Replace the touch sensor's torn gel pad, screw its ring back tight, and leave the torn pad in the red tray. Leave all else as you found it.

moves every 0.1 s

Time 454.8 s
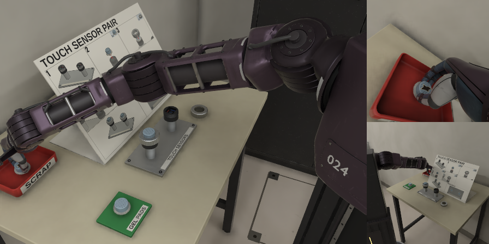C540 R399653392495600505425493566021t514520604i520554606m505555605r491536547l482535543e482592395

R501500499500501500500t499499500i501499500m500500499
Rt500497500i501502500m500502500
R501500499500501500500t500496500i500504500m500504500
R501497499500501500500t500492500i500512499m500510500r500500501l500500501
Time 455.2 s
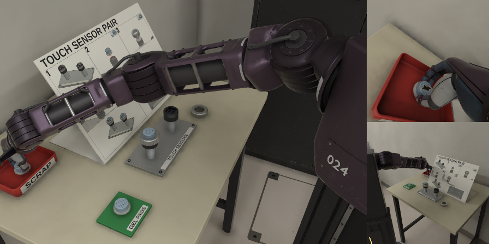C540 R399653392495600505426493567028t513517604i521557606m505558605r491536547l482535543e482592394

R501492499i499512499r500497503l501498504
R503484499t499497500i499507499r500499503l500499503
R506475498500498500500t499501500i499502500m500501500r500498505l501498504
R517475493499494500500i500499500l500500503
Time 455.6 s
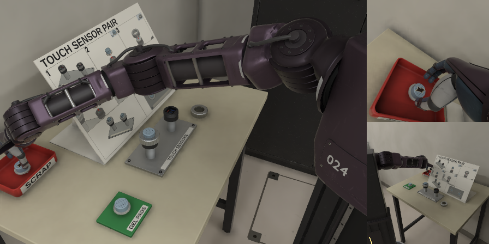C540 R400646391495600505425493565040t513513604i520566605m505566605r491534552l482534547e482589398

R534484485499488500500r500499504l500500502
R548494480499483499500r500500502l500500501
R552498479499480498500r500500502l500500501
R553500478499478498500
